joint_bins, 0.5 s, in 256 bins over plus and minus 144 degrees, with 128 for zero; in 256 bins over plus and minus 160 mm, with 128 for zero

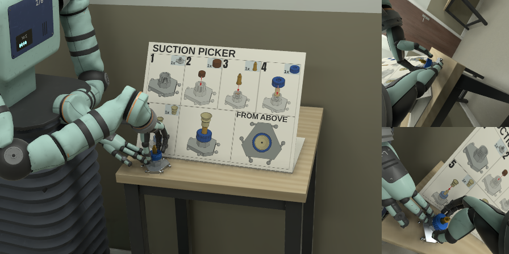R joints 37 24 -42 101 79 -84 -2, 408 -5 43, 0 0 -100, 16 99 0, 40, tips 12 13 104, 20 66 106, 5 65 105. L joints 14 6 -66 108 6 -123 102, 305 5 -15, 10 24 -97, -99 -2 -11, 25, tips 47 -87 63, 22 -121 81, 4 -129 85. Torso joints 247. Base. Camera 1040 -1273 827, -34 82 -45, 93 36 -5

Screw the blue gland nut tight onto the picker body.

125 127 128 132 117 128 142 46 128 130 128 128 126 128 129 126 128 128 128 128 128 128 128 128 33 128 128 128 128 128 128 128 128 128 128 128 128 128
